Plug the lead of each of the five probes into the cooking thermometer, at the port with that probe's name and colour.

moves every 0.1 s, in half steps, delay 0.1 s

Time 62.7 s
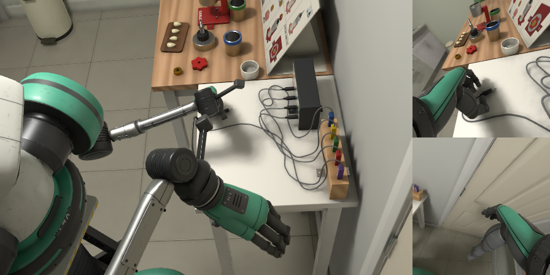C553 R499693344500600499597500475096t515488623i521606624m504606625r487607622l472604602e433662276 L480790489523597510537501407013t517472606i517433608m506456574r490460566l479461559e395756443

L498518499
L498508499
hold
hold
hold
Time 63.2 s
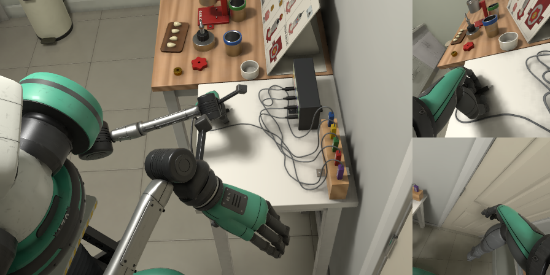C553 R499693344500600500597499475096t515488623i521606624m504606625r487607622l472604602e433662276 L480793489524597510537501407013t518472606i517433608m506456574r490460566l479461559e395755443

Lt500498500i501503500
Lt500496500i501505500
hold
Lt500496500i500505500
Li500505500
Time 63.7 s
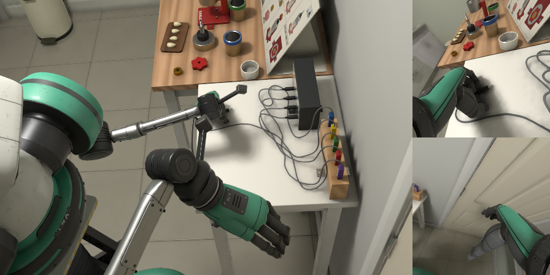C553 R499693344500600500597500475096t515488623i521606624m504606625r487607622l472604602e433662276 L480793489524597510537501407007t518469606i518438608m506456574r490460566l479461559e395755443

Li500505500
Lt499498501i500505501
Lt499497501i500504501
Lt499500500i500501500
Lt500496498i501504497m500500498r500500498l500499499
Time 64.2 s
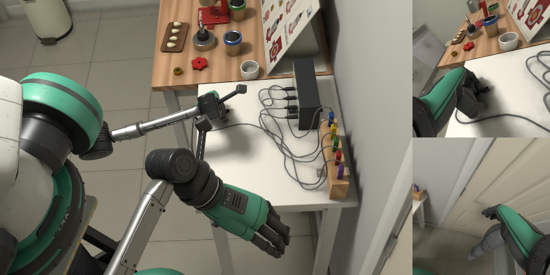C553 R499693344500600500597499475096t515488623i521606624m504606625r487607622l472604602e433662276 L480793489524597510537501407002t518467607i518443609m506456574r490460566l479461559e395755443

Lt501492495i502507494m500500497r500500497l500500497
Lt501491496i502508495m500500497l501500497
Lt501491496i501509496m500500497r500500497l501499497
Lm500500497r500500497l501499498
Lm500500497l500500498
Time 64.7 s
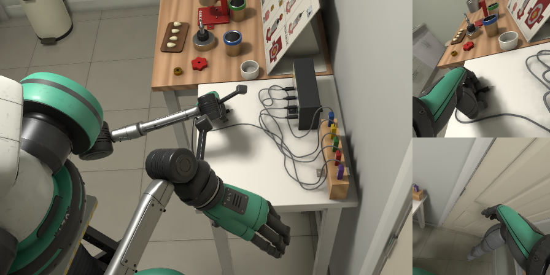C553 R499693344500600500597500475096t515488623i521606624m504606625r487607622l472604602e433662276 L480794489524597510537501407000t518465605i519444607m507456570r490460562l479460556e395755443

Lm500500497r500500497l500500498
hold
Lm500500497r500499497l500499498
L500502500
L500494500m500500497r500499498l500499498
L500482500
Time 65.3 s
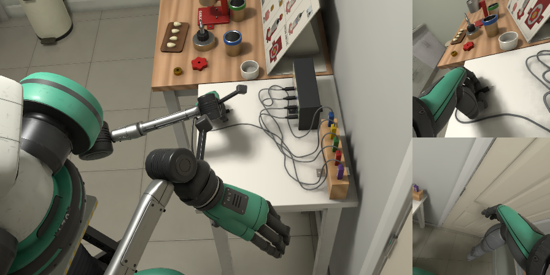C553 R499693344500600500597500475096t515488623i521606624m504606625r487607622l472604602e433662276 L480793489523597510537501407000t518465605i519444607m507456565r490459558l479459552e395755443

L500460500t501493497i502507496m500499498r499499499l500499499
L504442501t501496499i501505498r499499499
L525440514498506499500t501497499i501504498
L549450529498514499500r500499499
L568474541496518499500e553482540
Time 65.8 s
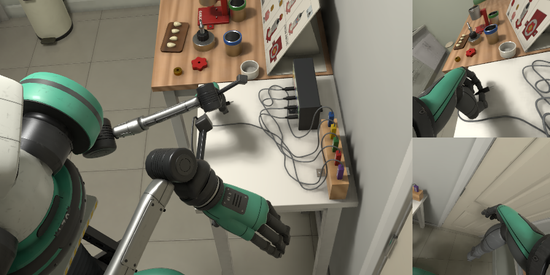C553 R499693344500600500597500475096t515488623i521606624m504606625r487607622l472604602e433662276 L482783490524597509536500407001t518466606i519444608m507455563r490458556l478458551e398755445

L580494550496522499500e558478539
L585502552496524499500t500496498e562476534
L585502552494524498500t501495497i501505497e563472530
L584502549494522498500t501494496i501506496e565468527
L584506545497520497500t501493496i501507496e566466523
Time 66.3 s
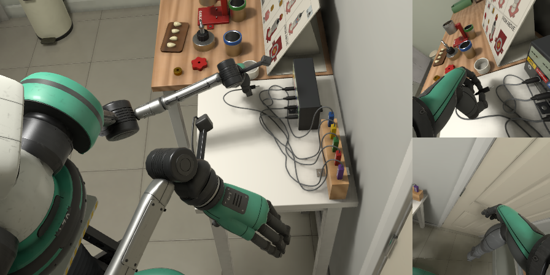C553 R499693344500600500597499475096t515488623i521606624m504606625r487607622l472604602e433662276 L504780503525597500516495401001t518466606i519444608m507455563r490457556l478458551e414749455

L576514535499514497500t500492496i501508495
L566520523499508497500t501491496i502509495
L550520510
L531516503501502498500t501490495
L515508501i500510495
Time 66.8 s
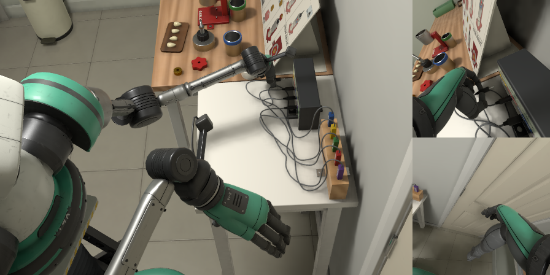C553 R499693344500600500597500475096t515488623i521606624m504606625r487607622l472604602e433662276 L523784511526596494505493400000t518465606i521445607m507455563r490457556l478458551e432740457

L504502500t501491496i499508496
Lt501495498i500505498
Lt501496498i501504498
hold
hold
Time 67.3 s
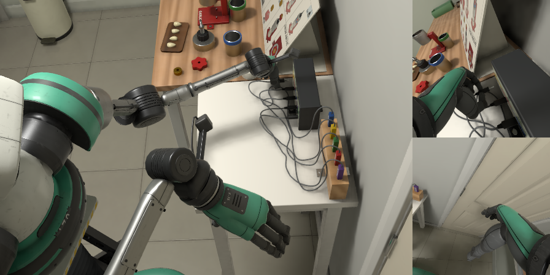C553 R499693344500600500597500475096t515488623i521606624m504606625r487607622l472604602e433662276 L524785511527596495505493400001t518465606i519444608m507455563r490457556l478458551e432740457

L510500502500502500500
L518500503500504500500
L520498503
L516498502
L513498499
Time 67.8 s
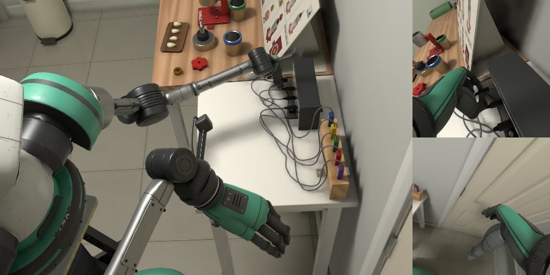C553 R499693344500600500597500475096t515488623i521606624m504606625r487607622l472604602e433662276 L527785511526596494503493400001t518465606i519444608m507455563r490457556l478458551e435738457

L511498498
Lt502495498i501506497
Lt502494498i501507496
Lt502493497
Lt503492497i502508495
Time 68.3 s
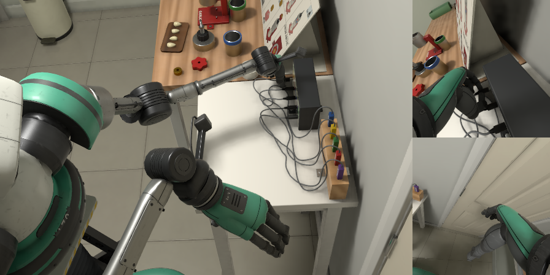C553 R498693344500600500597499475096t515488623i521606624m504606625r487607622l472604602e433662276 L529785511526596494503493400001t517465606i519444608m507455563r490457556l478458551e437737456

Lt503489495i502511494
L507500498497498501500t504483490i504516489m500500501r500500501
L509500499496496500500t504481489i504518488
L509500499494494500500i504518487r500499500
L511500498491494501500m500500499
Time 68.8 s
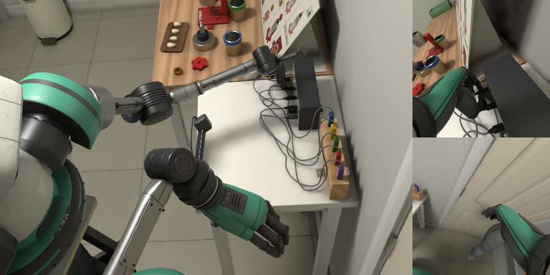C553 R498693344501600500597499475096t515488623i521606624m504606625r487607622l472604602e433662276 L529785511526596493505491401000t517465606i519445608m507455563r490457557l478458551e439736456

L511500500489494502500t504480488
L513500501491494501500i504518487
L517498500496496500500
L524496498498498499500
L529496498
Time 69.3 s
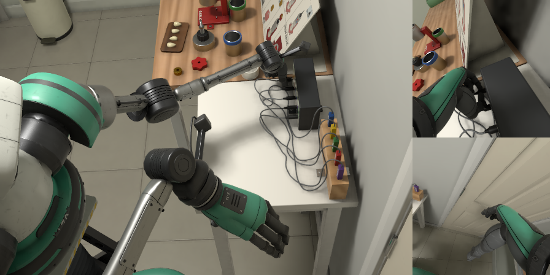C553 R498693344501600500597499475096t515488623i521606624m504606625r487607622l472604602e433662276 L531785511525596487510484402000t515464606i519445608m507455562r490457556l478458551e444732455

L532498495t505481488
L536500495
L534500496
L531500497
hold
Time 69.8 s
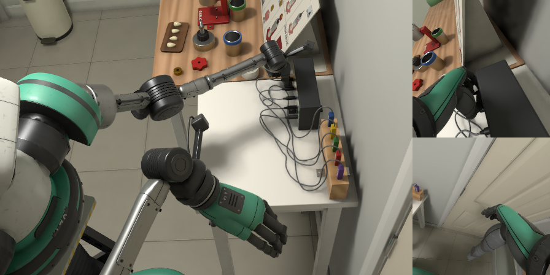C553 R497692344501600500597499475096t515488623i521606624m504606625r487607622l472604602e433662276 L533785511525596487511484402000t512464605i519445608m507455562r490457556l478458551e448730454

L529500496
hold
hold
L523500496
L516500497
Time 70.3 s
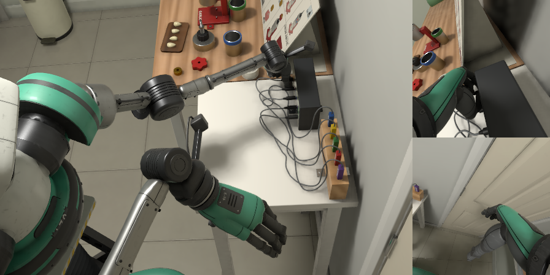C553 R497692344501600500597499475096t515488623i521606624m504606625r487607622l472604602e433662276 L533785511526596487511484402000t511463604i519445608m507455562r490457556l478458551e448730454

L510500497
L503500497
L499500497
L496500499
hold
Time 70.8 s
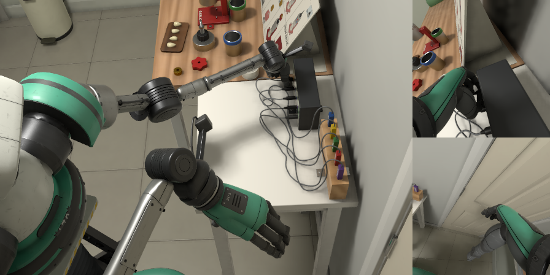C553 R499693344500600500597500474096t515488623i521606624m504606625r487607622l472604602e433662276 L532785511526596487510484402000t514464605i519445608m507455562r490457556l478458551e444733455

L499498497
hold
Lt505483490i504517489r500500499
Lt504487493i503513492l500500499
Lt503492496i502509495m500499499
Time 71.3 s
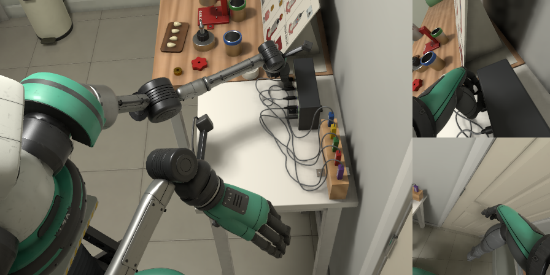C553 R499693344500600500597500475096t515488623i521606624m504606625r487607622l472604602e433662276 L532785511526596487510484402000t515464605i519445608m507455562r490457556l478458551e444733455

Lt502496498i501505498
Lt500499500i500501500m500501500r500500501l500500501
Lt499500500i500499500m500501501
Lt500501499i500499499
Lt500502500i500498499
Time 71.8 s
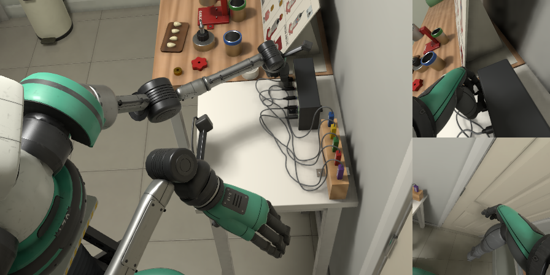C553 R499693344500600500597500475096t515488623i521606624m504606625r487607622l472604602e433662276 L532785511526596487510484402002t514466606i519443608m507455562r490457556l478458551e444733455

Lt500503499i499498499
Lt501506501i499493500m500501504r500501502l501502502
Lt502507501i499494500m500502507r500503504l500501503
Lt503506501m500501509r500501503l501502505
Lt503504501i500499500r500503504l501501503
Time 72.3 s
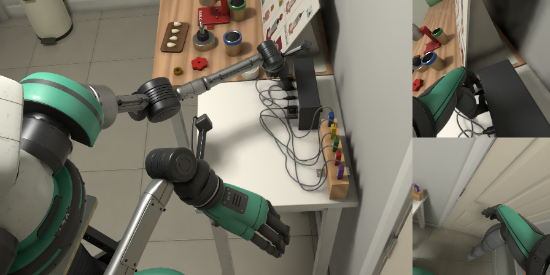C553 R499693344500600500597500475096t515488623i521606624m504606625r487607622l472604602e433662276 L531785511526596487510484402011t517472606i518436608m507457569r490459560l478460554e444733455

Lm500499504r500502504
Lm500499502l500500502
Lr500500502
Lm500500501r500500502
L499494497t500500501r500499501l500500502
L492482493t500499500r500499501
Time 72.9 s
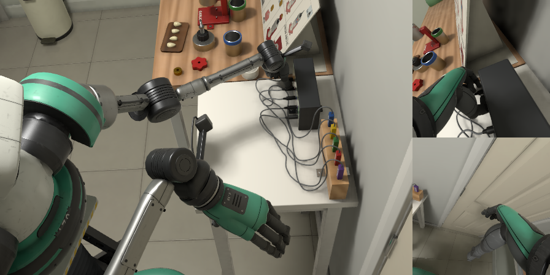C553 R499693344500600500597500475096t515488623i521606624m504606625r487607622l472604602e433662276 L532785511526596487510484402013t518474607i518436608m507456574r490461565l478461558e444733455

L477466487503502499500t499498500r500499501
L457454479505508498500t499497499l501500501
L433452474508516495500
L411458475512524492500t500498500
L400464477514528492500e369540512
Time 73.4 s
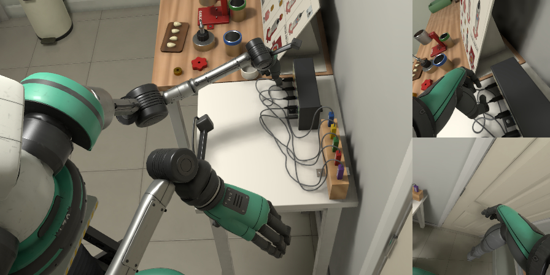C553 R499693344500600500597500475096t515488623i521606624m504606625r487607622l472604602e433662276 L523776507527596489504488401010t518471606i518436608m507456574r490460566l479461560e431741457

L402468478514530492500e371528502
L420472480512526492500e395518494
L443480487508518495500
L469488492
L488494498500504500500
